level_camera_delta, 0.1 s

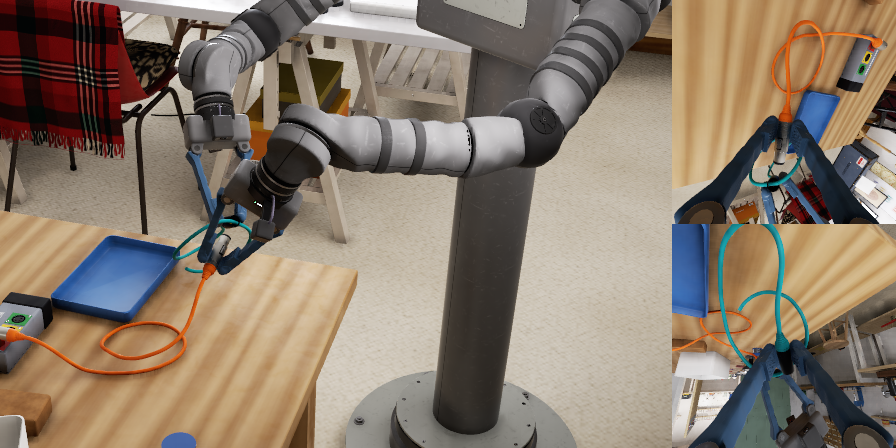R -139 809 1380, 17 69 -70, 94 8 32, 17. L -144 806 1259, -50 85 17, -85 -52 11, 17. Camera 1689, 2 51 86, 100 -4 0

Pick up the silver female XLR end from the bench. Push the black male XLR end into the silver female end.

R500500500500500500483 L500500500500500500483
